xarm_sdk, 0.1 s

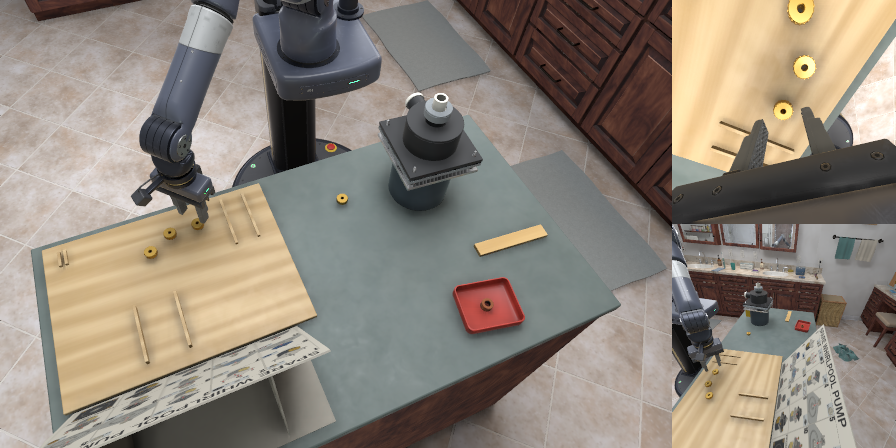R 464 -379 917, 0 0 -100, -68 -73 0, 42. Base. Camera 1114 -317 1782, -51 21 -83, 33 94 3
arm.set_servo_cartesian([463.6, -378.8, 917.5, 179.8, 0.1, -42.8])
arm.set_gripper_position(323)
base.move(0.0, 0.0, 0.0)

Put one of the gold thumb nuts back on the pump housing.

arm.set_servo_cartesian([463.1, -379.0, 905.9, 179.8, 0.1, -42.8])
base.move(0.0, -0.1, 0.0)
